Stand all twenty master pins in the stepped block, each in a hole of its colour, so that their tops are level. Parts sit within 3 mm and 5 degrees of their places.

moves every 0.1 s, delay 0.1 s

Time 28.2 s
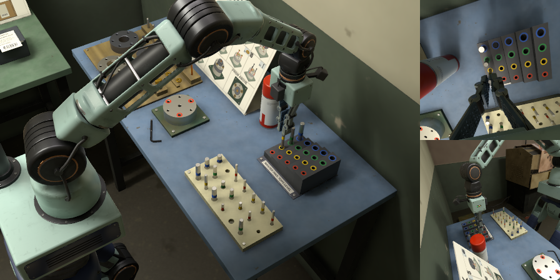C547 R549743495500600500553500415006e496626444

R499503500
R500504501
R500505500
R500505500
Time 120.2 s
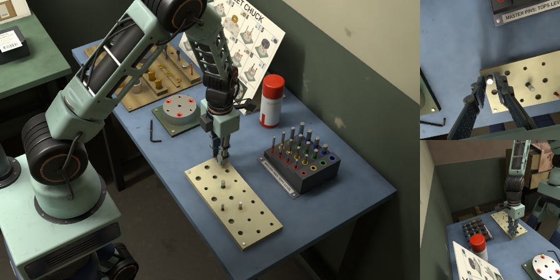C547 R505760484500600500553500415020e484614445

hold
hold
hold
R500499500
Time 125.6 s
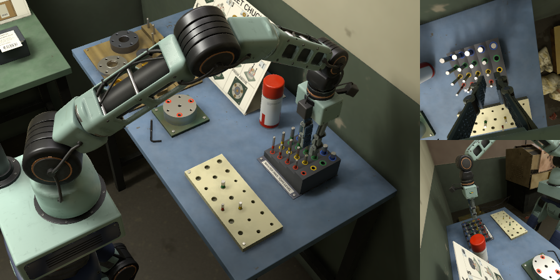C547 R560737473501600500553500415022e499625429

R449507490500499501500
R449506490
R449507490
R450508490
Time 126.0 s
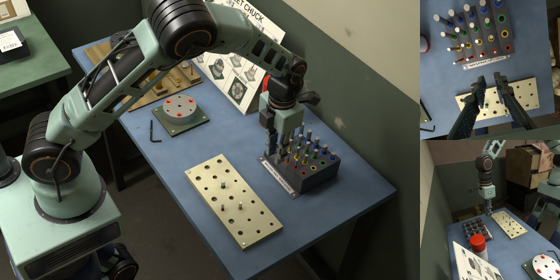C547 R537740468501600500553500415022e489613425

R451508490
R450509490
R455511491
R465515492
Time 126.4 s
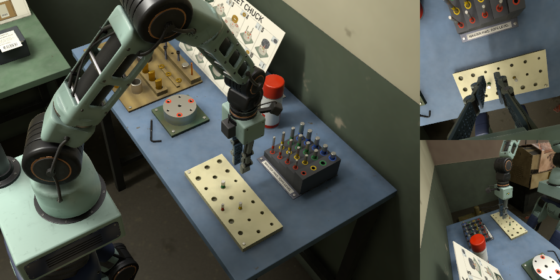C547 R516744463501600500553500415022e480605426

R477521495
R488528498
R497529500500500501500
R500522500
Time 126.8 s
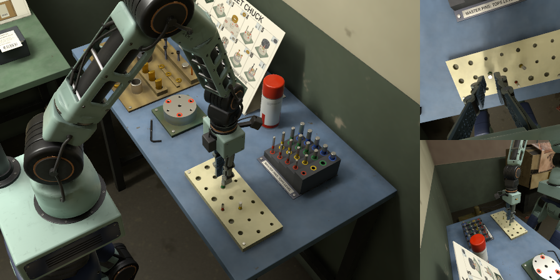C547 R507755461500600500553500415022e480606430

R500514500
hold
R500501500
hold
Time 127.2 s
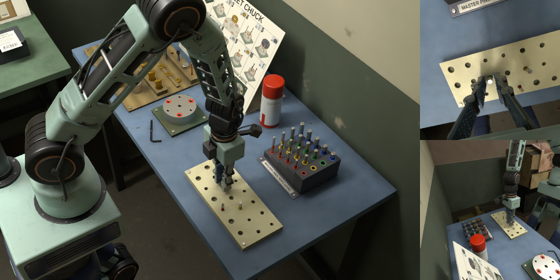C547 R507760462500600500553500415022e484610433

R500500500
R500500500500500500478
hold
hold
hold
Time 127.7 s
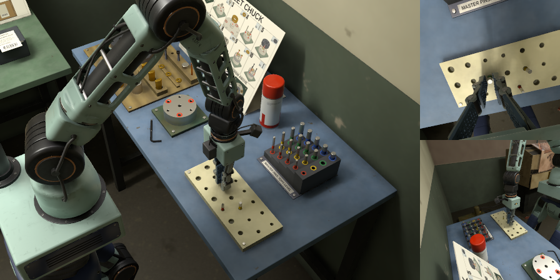C547 R507760461500600500553500415011e484610433

hold
hold
R500496500
R500488500e495494490
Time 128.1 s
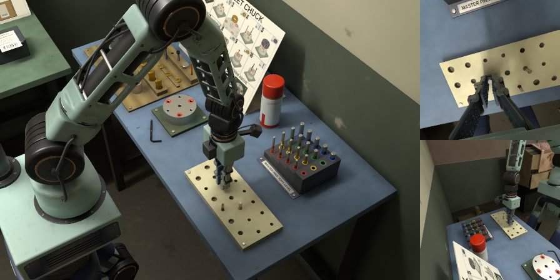C547 R507760461500600500553500415009e484610433

R501477500
R504467500
R512465502
R527472504
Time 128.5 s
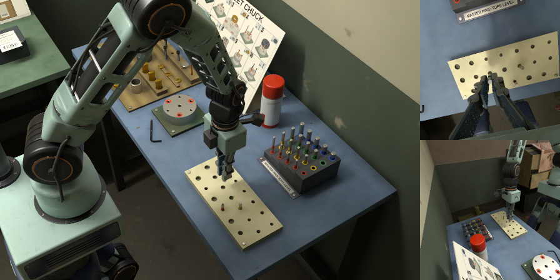C547 R509748462501600500553500415009e479605428

R542480506
R549488508
R553491509
R553492509
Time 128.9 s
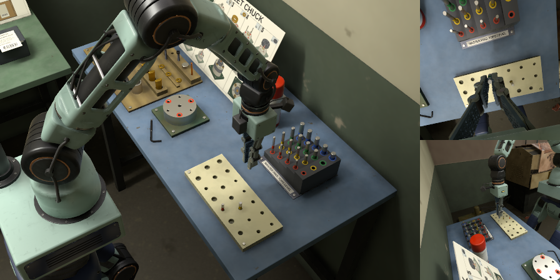C547 R527740465499600500553501415009e481606423

R553493508
R553495508
R554496508
R553497508e524531505
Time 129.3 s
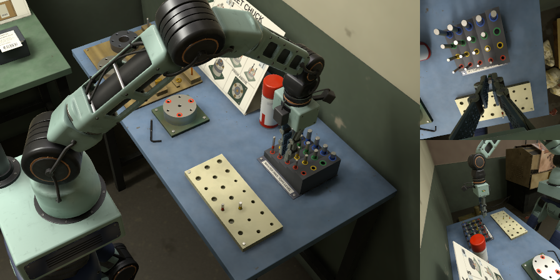C547 R550737469499600500554501416009e492616425

R550500508e524533507
R543508506e521533509
R530513505e516528509
R516515502500501498500
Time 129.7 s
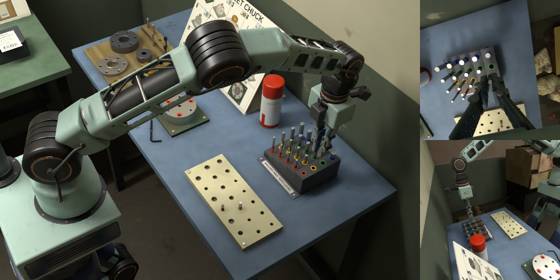C547 R570739472498600500554501416009e503631428

R505512501
R500506501
hold
R500500500
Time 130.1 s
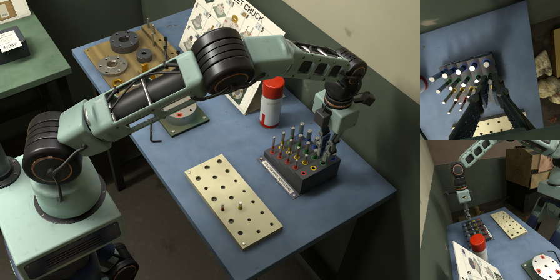C547 R573743473500600500553500415009e505636430

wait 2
R500502500
R500504500
R500505500
R499506500
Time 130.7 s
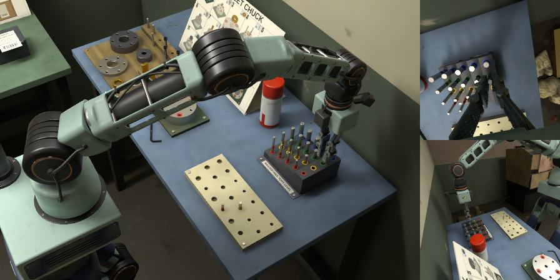C547 R573744472500600500553500415009e506637430

R500507500
R500506500
R500505500
R500505500
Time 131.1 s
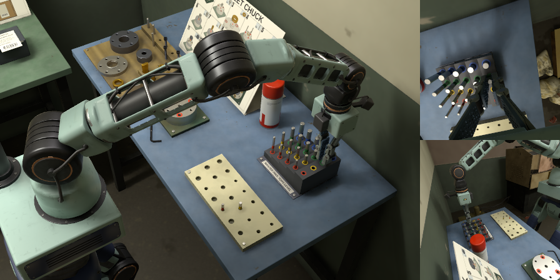C547 R573747472500600500553500415009e506638430

R500504501
hold
hold
R500501500500500500513
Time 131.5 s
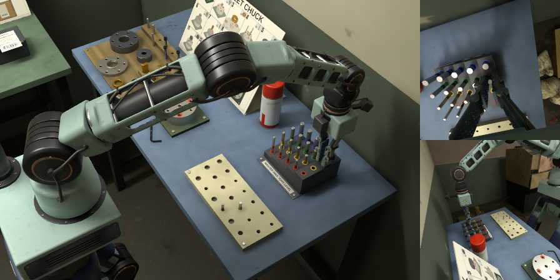C547 R573748472500600500553500415009e507639430

hold
hold
hold
R500496500
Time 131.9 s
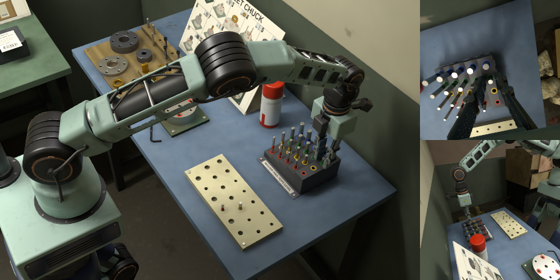C547 R573748473500600500553500415022e507639430

R500488500
R498480499
R493475496
R484477492
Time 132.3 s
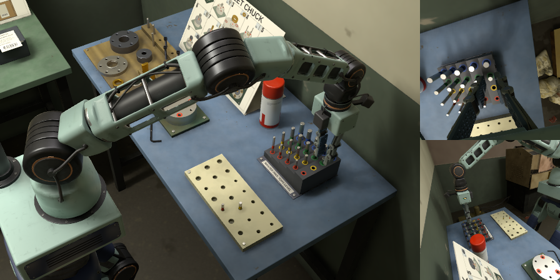C547 R572743472500600500553500415022e505636430

R470486485
R458497479
R452502477e477468480
R451504476500499501500
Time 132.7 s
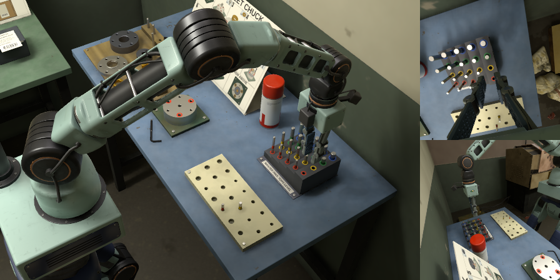C547 R560737466501600500553500415022e497622424

R450506475
R451507475
R450509475
R452511476
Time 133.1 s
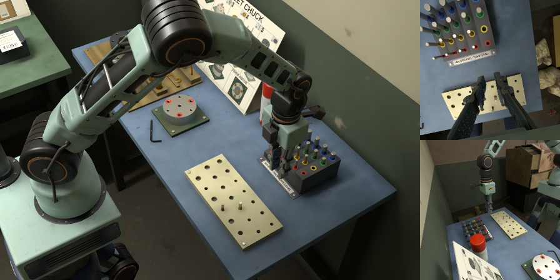C547 R539740455501600500553500415022e486610418

R457518478
R465526483
R480532491
R493533497
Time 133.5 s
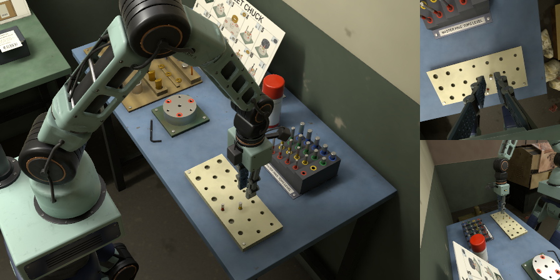C547 R520748445501600500553500415022e480605416

R498527499
R500517500
R500507500
hold
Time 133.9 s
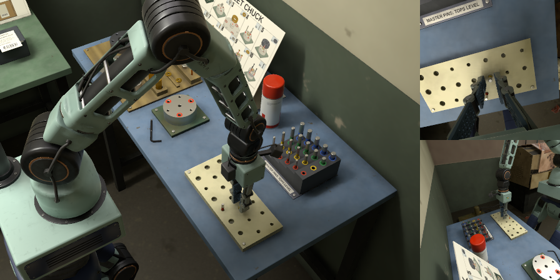C547 R518759445500600500553500415022e487611420

hold
hold
R500500500500500500478
hold
hold
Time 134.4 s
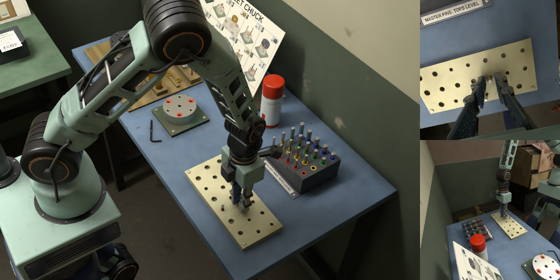C547 R518760444500600500553500415021e488611420

hold
hold
hold
R501497500
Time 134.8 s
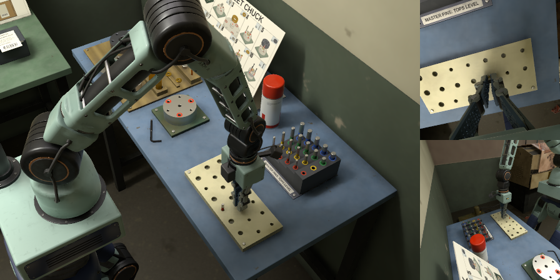C547 R518760444500600500553500415007e488611420

R501489500
R501480500
R502471501
R507469503
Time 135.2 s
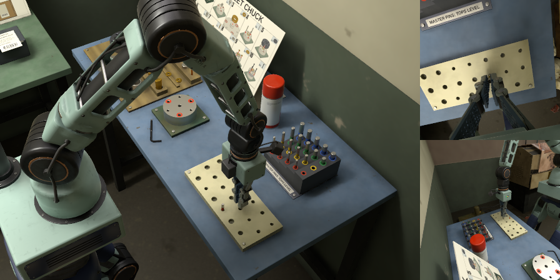C547 R518755445500600500553500415006e484608419

R521476509e496497492
R534485516
R542489521
R546490523
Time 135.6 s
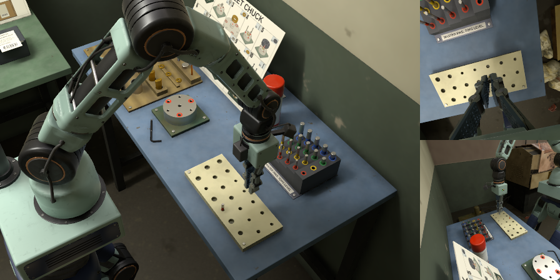C547 R527744448500600500553500415006e482607416

R547491523
R548493522
R548494522
R545497522
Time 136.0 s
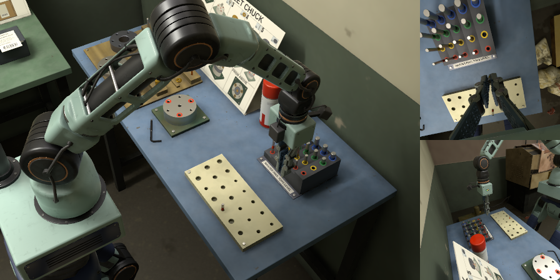C547 R547740459499600500554500416006e492615420

R539501519e520527510
R530505514
R518509508
R507511503
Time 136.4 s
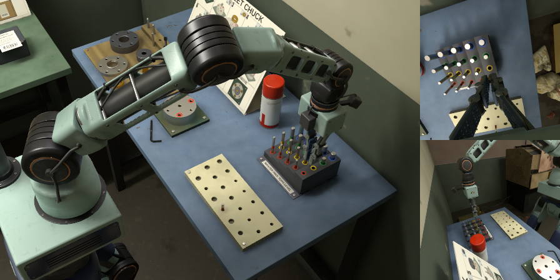C547 R564740467499600500554500416006e501628425

hold
R500502500
hold
R500500500500501500500
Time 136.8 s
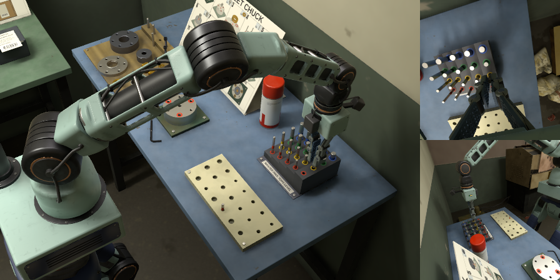C547 R566743468500600500554500416006e502630426

hold
hold
R500501500
R500503500
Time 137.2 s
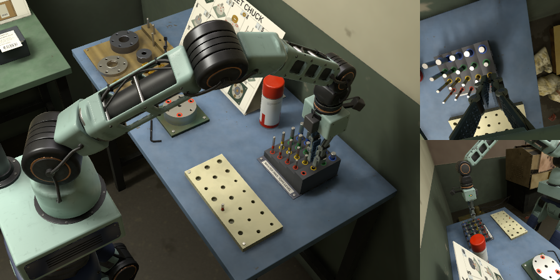C547 R566743468500600500553500415006e502630426

R500504501
R500505501
R500505500
R500506500
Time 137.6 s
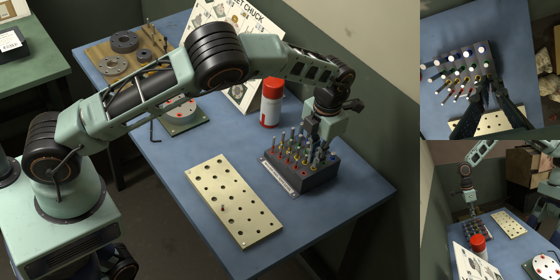C547 R566745468500600500553500415006e503631426

R500506500
R500506500
R500505500
R500504501
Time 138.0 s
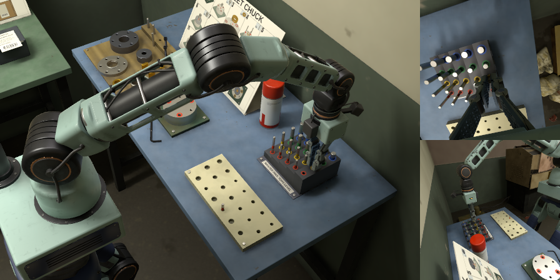C547 R566747468500600500553500415006e504632426

hold
hold
R500501500500500500515
hold
hold
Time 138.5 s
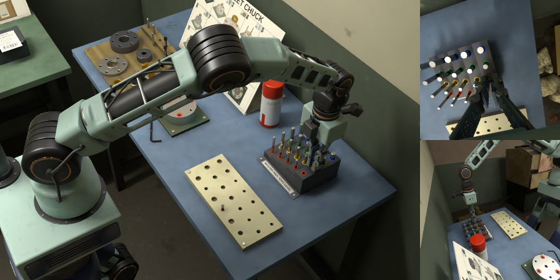C547 R566748468500600500553500415007e504632427

R500500500
R500498500
R500490500
R499482499
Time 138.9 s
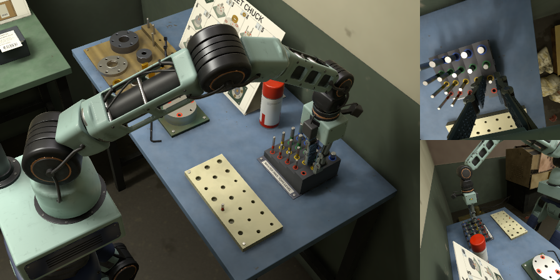C547 R566748468500600500553500415022e504632427

R496477498
R489476496
R476484490
R464494485
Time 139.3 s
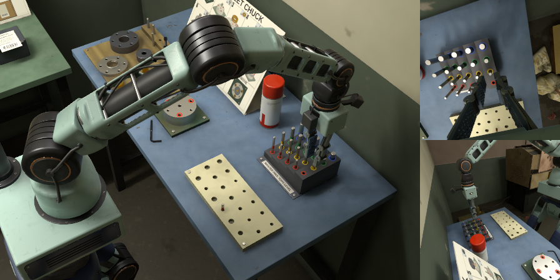C547 R564739467500600500553500415022e500626425

R457501483
R454504482e478475486
R454505481
R454507480500499501500
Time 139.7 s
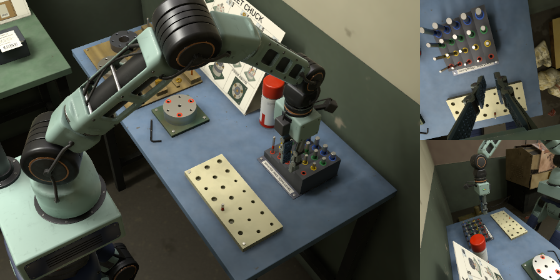C547 R546738460501600500553500415022e490614420

R453508481
R454507481
R454509481
R456511482
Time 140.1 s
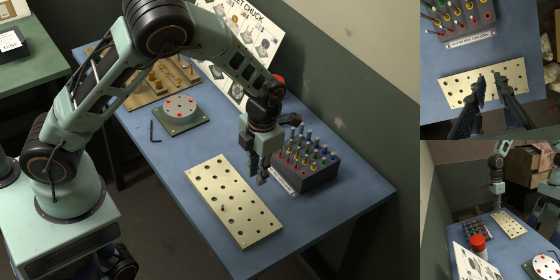C547 R525742451501600500553500415022e480605417

R462516484
R470522488
R482529494
R494530498
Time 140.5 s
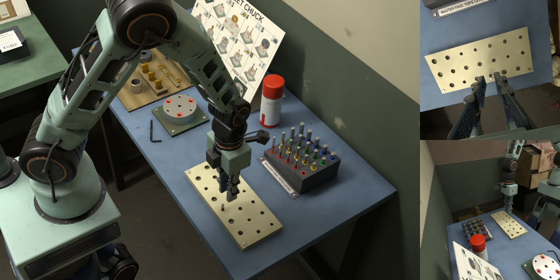C547 R508749444501600500553500415022e476602418

R499524499
R500515500
R499507500
hold
